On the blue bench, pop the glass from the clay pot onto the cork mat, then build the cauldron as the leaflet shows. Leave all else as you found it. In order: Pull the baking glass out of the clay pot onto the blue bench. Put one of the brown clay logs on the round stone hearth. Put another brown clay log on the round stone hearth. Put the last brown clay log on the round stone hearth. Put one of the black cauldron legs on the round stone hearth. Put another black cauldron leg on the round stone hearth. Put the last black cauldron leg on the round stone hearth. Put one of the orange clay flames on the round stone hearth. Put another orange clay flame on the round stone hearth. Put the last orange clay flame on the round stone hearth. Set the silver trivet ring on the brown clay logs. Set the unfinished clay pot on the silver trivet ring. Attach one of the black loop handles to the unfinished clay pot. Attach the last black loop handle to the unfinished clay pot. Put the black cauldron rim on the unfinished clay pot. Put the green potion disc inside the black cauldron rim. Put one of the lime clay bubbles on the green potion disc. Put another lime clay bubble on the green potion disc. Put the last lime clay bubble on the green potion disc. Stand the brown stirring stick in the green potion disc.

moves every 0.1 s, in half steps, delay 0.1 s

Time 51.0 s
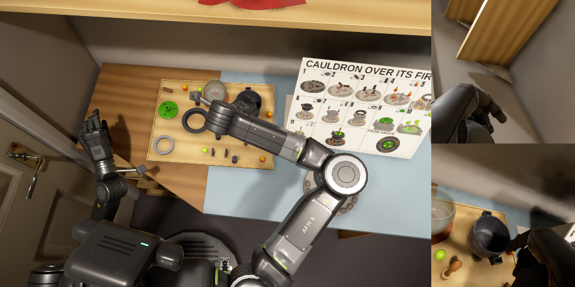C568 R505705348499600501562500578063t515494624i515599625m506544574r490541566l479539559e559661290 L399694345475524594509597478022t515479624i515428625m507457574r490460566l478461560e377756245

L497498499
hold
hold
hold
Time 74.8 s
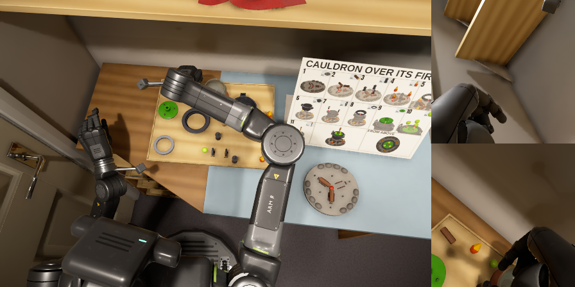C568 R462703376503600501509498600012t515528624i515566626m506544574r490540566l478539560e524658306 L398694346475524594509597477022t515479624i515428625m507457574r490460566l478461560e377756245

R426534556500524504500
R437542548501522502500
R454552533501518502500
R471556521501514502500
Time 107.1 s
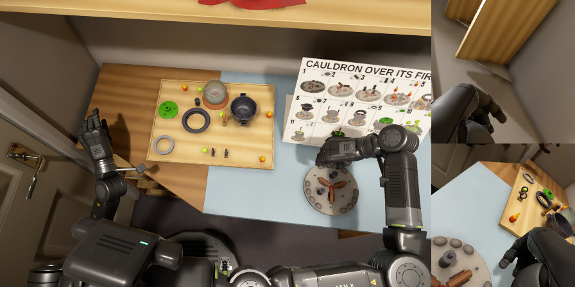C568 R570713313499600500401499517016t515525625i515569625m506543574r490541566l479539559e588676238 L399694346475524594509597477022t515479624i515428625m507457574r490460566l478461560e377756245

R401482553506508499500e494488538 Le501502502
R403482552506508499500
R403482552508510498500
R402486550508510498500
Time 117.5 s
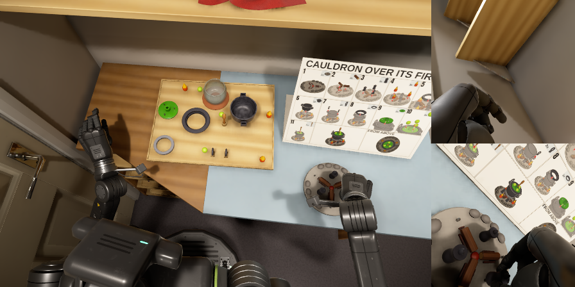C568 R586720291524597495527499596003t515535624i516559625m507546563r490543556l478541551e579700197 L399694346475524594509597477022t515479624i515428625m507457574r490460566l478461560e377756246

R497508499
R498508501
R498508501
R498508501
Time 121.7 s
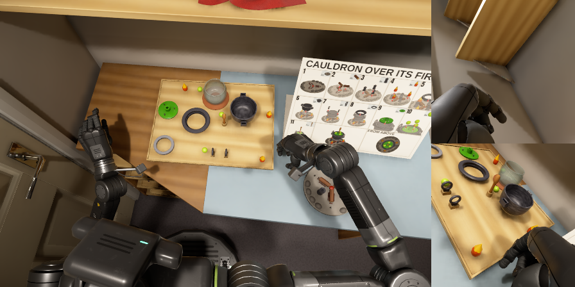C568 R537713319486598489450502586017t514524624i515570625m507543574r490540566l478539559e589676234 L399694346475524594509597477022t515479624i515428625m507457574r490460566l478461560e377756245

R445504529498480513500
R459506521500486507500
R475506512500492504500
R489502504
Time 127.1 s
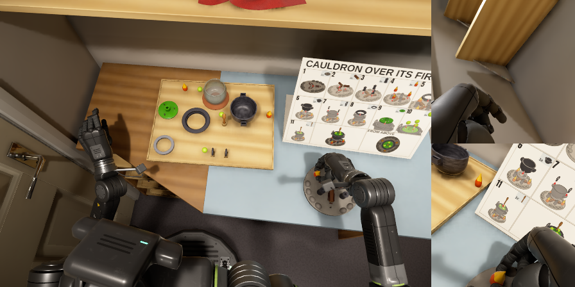C568 R568722308475597500501500600006t515531624i516559626m507544563r489543555l478542550e585692208 L399694346475524594509597477022t515479624i515428625m507457574r490460566l478461560e377756245

Rt502511497
hold
hold
R498498501
hold
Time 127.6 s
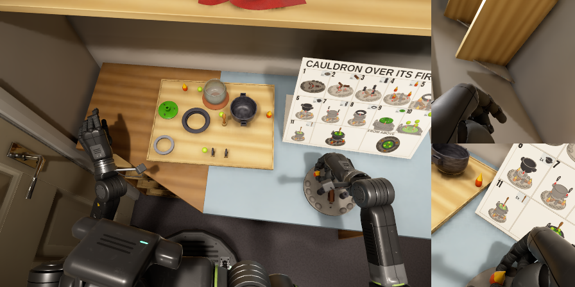C568 R568722308476597500500500600006t515531624i516559626m507544563r489543555l478542550e585692208 L399694346475524594509597477022t515479624i515428625m507457574r490460566l478461560e377756245

hold
R498498501
R498502501
R499504503
R501506502
R500506500
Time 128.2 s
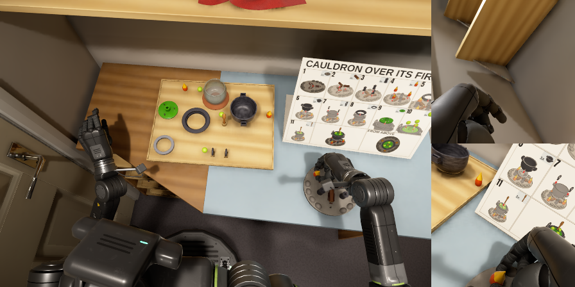C568 R568722309476597500500500600006t515531624i516559626m507545563r489543555l478542550e585692208 L399694346475524594509597477022t515479624i515428625m507457574r490460566l478461560e377756245

R497508499e498510497
R497508499
R498506501
R498504501t502508498i501492498
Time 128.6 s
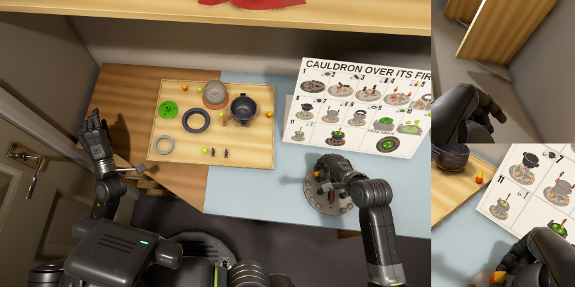C568 R568724308476597500500500600006t516531624i516559626m507544563r489543555l478542550e585693208 L399694346475524594509597477022t515479624i515428625m507457574r490460566l478461560e377756246

Rt500503499i500497499
Rt499500500i500501500
Rt499499500i500501500
Rt500498500i500502500
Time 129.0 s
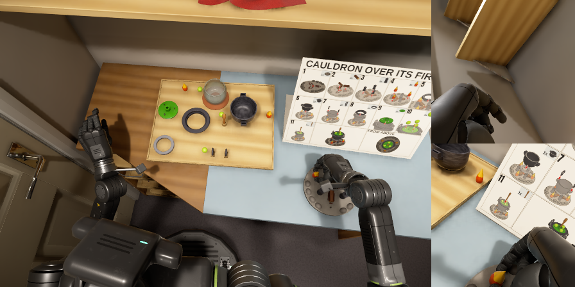C568 R568725308476597500500500600008t516530624i516560626m507545563r489543555l478542550e585693208 L399694346475524594509597477022t515479624i515428625m507457574r490460566l478461560e377756246

Rt500498500i500502500
Rt500495500i500507500m500500502r500499501l500499501
Rt499493500i499508500m500498504r500499502l501497503
Rt500495500m500499507r500498506l500499504
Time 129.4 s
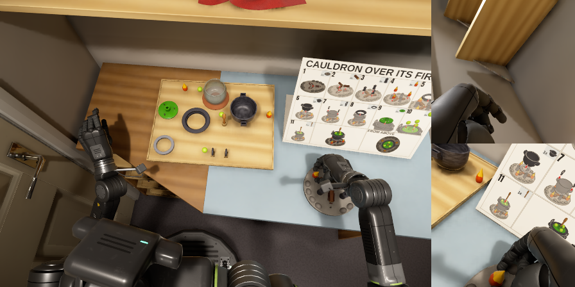C568 R568725308476597500500500600014t515526624i516565626m507544564r490543556l478541551e585693208 L399694346475524594509597477022t515479624i515428625m507457574r490460566l478461560e377756246

Rt500499500m500499507r500499504l501499503
Rm499501506r500499506l501499506
Rr500499505
hold
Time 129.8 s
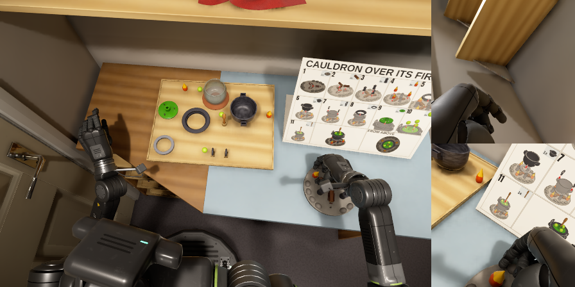C568 R568725308476597500500500600018t515523624i515570626m506543572r490541563l479539557e585693208 L399694346475524594509597477022t515479624i515428625m507457574r490460566l478461560e377756246

Rm500500501
Rr500500501
Rm500500501
hold
R500494500t500501500l500500501
R504474500
R506450503
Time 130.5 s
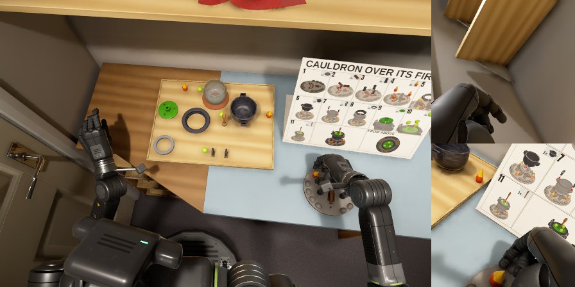C568 R568725308476597500500500600018t515524624i515570626m506543574r490540566l479539559e585693208 L399694346475524594509597477022t515479624i515428625m507457574r490460566l478461560e377756246

R489438520
R460440539500502500500
R434452557
R417464569500502500500
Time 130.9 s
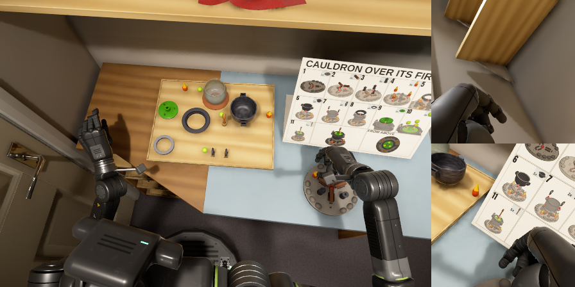C568 R564712314476597500501500600017t515524624i515570626m506543574r490540566l478539560e588686218 L399694346475524594509597478022t515479624i515428625m507457574r490460566l478461560e377756246

R412474572500504500500
R411478570
R408482569
R407484567502504499500e483444595
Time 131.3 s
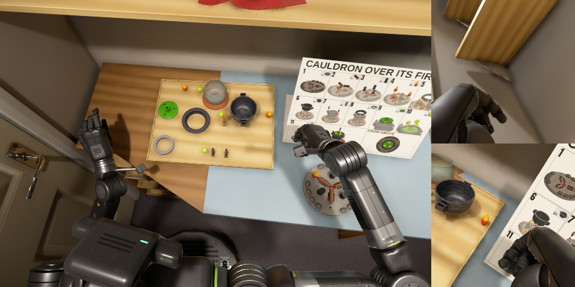C568 R546707329476597500503501600017t515524624i515570626m506543574r490540566l478539560e588675237 L399694346475524594509597477022t515479624i515428625m507457574r490460566l478461560e377756246

R406486568e476442595
R407486570502504499500e468442597
R408490569500504500500e459450597
R407488570501504502500e449452596
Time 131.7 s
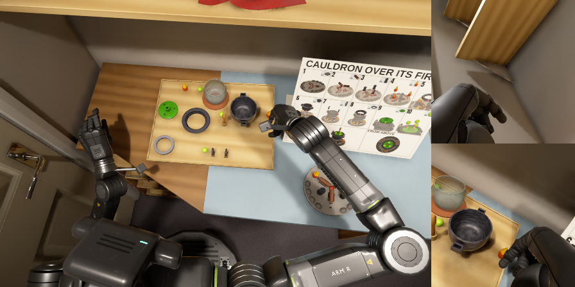C568 R528705343476597501505500600017t515524624i515570626m506543574r490540566l478539560e584665253 L399694346475524594509597477022t515479624i515428625m507457574r490460566l478461560e377756245

R407490567503504501500
R407490567502504499500
R409490566500504500500
R406492568500504500500
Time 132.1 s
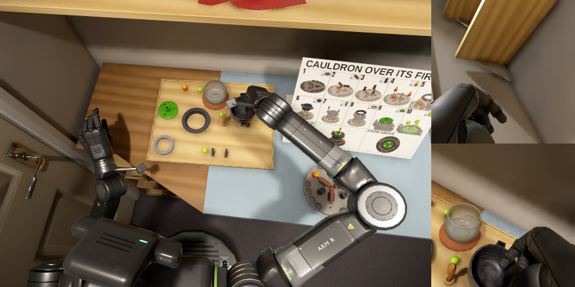C568 R509703358476597501508500600017t515524624i515570626m506543574r490540566l478539560e572657273 L399694346475524594509597477022t515479624i515428625m507457574r490460566l478461560e377756245

R406496566502504499500e418482575
R405498567503504501500e410486573
R406502566503504501500e407496567
R406506566503504501500e400502562
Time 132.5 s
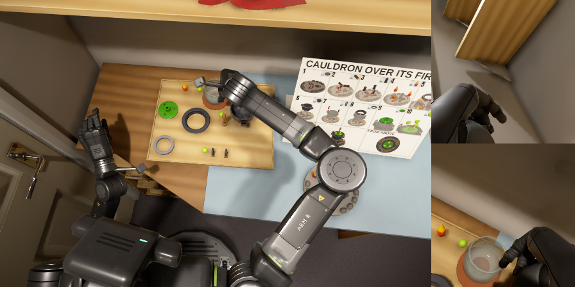C568 R487703375476597502511501599017t515524624i515570626m506543574r490540566l478539560e549653294 L398694346475524594509597477022t515479624i515428625m507457574r490460566l478461560e377756245

R408516565502504499500
R411522563
R425534550
R442538536503502501500
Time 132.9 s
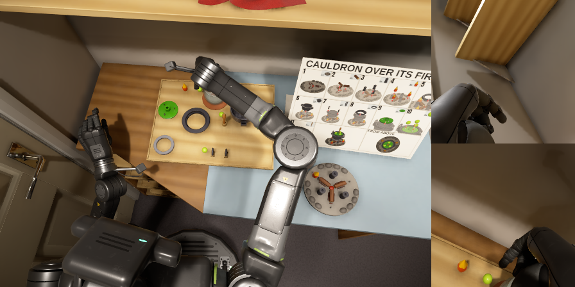C568 R469706387476597502513501599017t515524624i515570626m506543574r490540566l478539560e533655303 L398694346475524594509597477022t515479624i515428625m507457574r490460566l478461560e377756245

R465536520
R484528509
R497516502
R500504500500502500500
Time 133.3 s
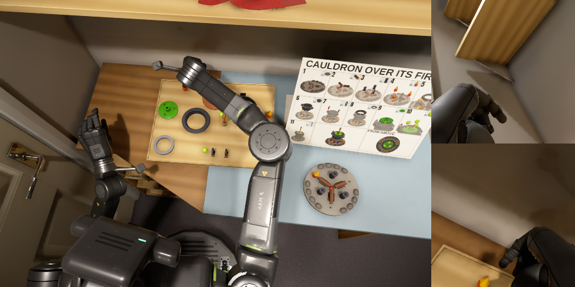C568 R460715393476597503513500599017t515524624i515570626m506543574r490540566l478539560e522661308 L398694346475524594509597477022t515479624i515428625m507457574r490460566l478461560e377756245

hold
hold
hold
hold
R502498496
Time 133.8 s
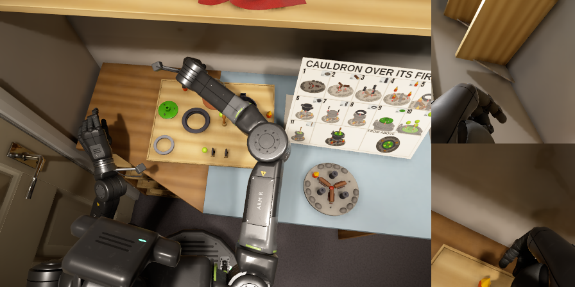C568 R460715393476597503514500599017t515524624i515570626m506543574r490540566l478539560e522661308 L398694346475524594509597477022t515479624i515428625m507457574r490460566l478461560e377756245

R504496495
R504496495
hold
hold
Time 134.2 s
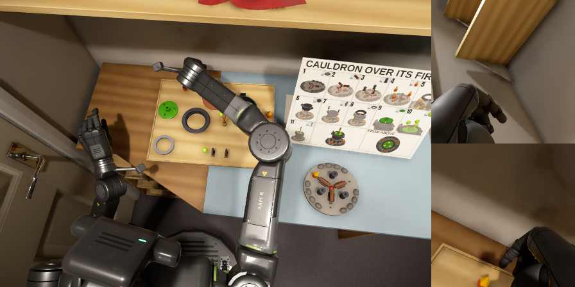C568 R461715392476597503514500599017t515524624i515570626m506543574r490540566l478539560e523661307 L398694346475524594509597477022t515479624i515428625m507457574r490460566l478461560e377756245

R496516500e492506502
R489536502e483516507
R487542501500498500500e485520506
R491536501
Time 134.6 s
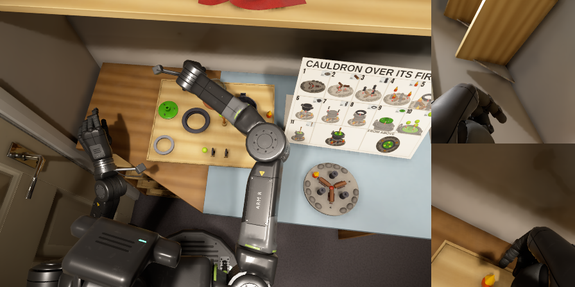C568 R459721393476597503514500599017t515524624i515570626m506543574r490540566l478539560e521664308 L398694346475524594509597477022t515479624i515428625m507457574r490460566l478461560e377756245

R493524500
R496516498
R499506498
hold
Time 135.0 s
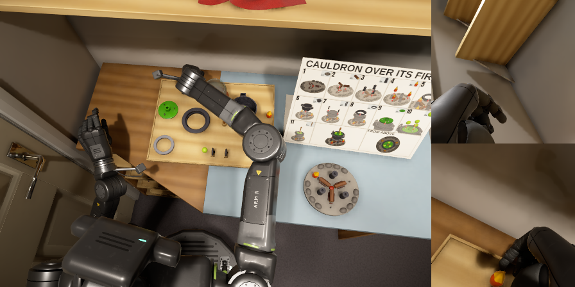C568 R458725393476597503513500599017t515524624i515570626m506543574r490540566l478539560e520666309 L398694346475524594509597477022t515479624i515428625m507457574r490460566l478461560e377756245

hold
R501498497t500503500i500496500
Rt500505500i500494500
Ri500494500
Rt499505500i500493500
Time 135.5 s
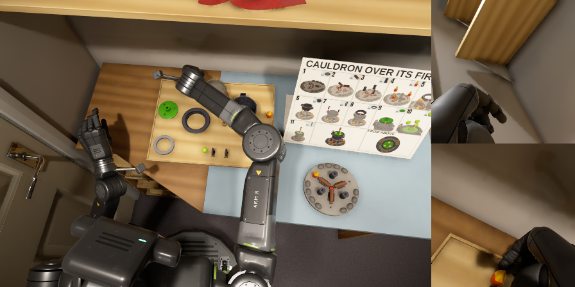C568 R458725393476597503513500599011t516528624i516565626m506543574r490540566l478539560e520666309 L398694346475524594509597477022t515479624i515428625m507457574r490460566l478461560e377756245

Rt499504500i500493500
Rt500504500i501493500
Rt500502500i500496499
Rt501506498i501493497m500500499r500500499l501501499
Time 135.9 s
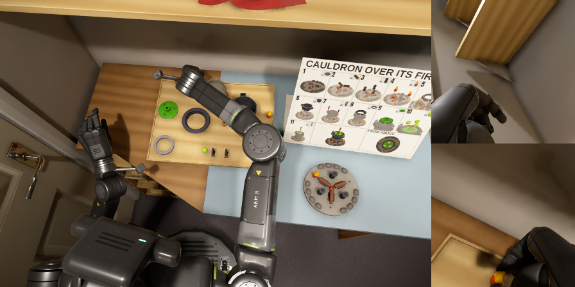C568 R458725393476597503513500599006t515530625i516560627m506544574r490540566l478539560e520666309 L398694346475524594509597477022t515479624i515428625m507457574r490460566l478461560e377756245

Rt501511497i501489496m500500497r500500497l501500497
Rt502513496i502489496l501500497
Rt501514496i502488496m500500497r500500497l501500497
Rm500500497r500500497l501500497
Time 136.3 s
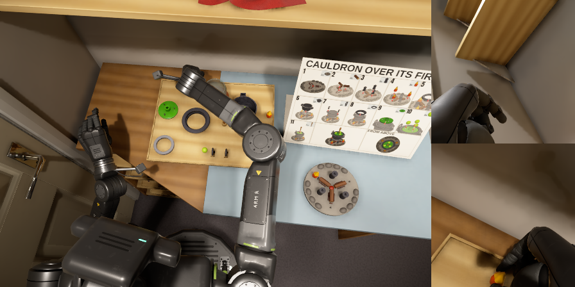C568 R458725393476597503513500599005t515531624i516559626m506544571r490540563l479539557e520666309 L398694346475524594509597477022t515479624i515428625m507457574r490460566l478461560e377756245

Rt501512496m500500497
Rm500500497r500500497l500500498
hold
Rt502512497m500500497r500501497l500501498
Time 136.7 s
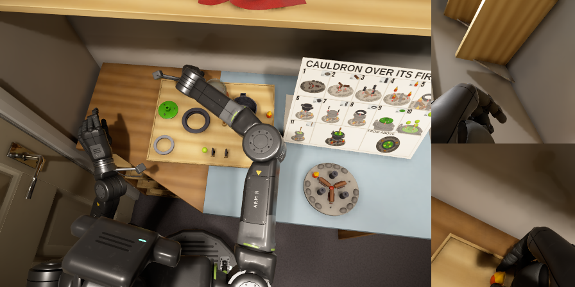C568 R458725393476597503513500599005t515531624i516559626m506544568r490540560l479539554e520666309 L398694346475524594509597477022t515479624i515428625m507457574r490460566l478461560e377756245

R499488498
R501474497m500500497r500501498l500501498
R504444495
R511420491m500501497r500501499l500501499
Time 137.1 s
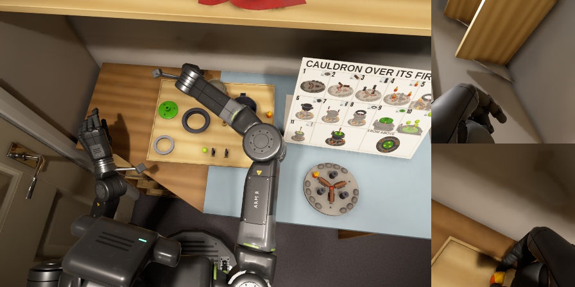C568 R458720393476597503513500599005t515531624i516559626m506544565r490541557l479540552e520664308 L398694346475524594509597477022t515479624i515428625m507457574r490460566l478461560e377756245

R526410481e528450484
R547416469
R569446456t502513496r500501499l500501500
R585478444
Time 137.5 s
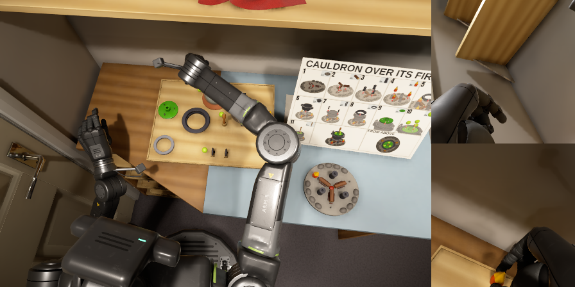C568 R465705388476597504513500599006t515531624i516559626m506545563r490542557l478541551e526656305 L398694346475524594509597477022t515479624i515428625m507457574r490460566l478461560e377756245

R592498440e601490455
R592502440e595492448
R591502438e592496443
R590502439
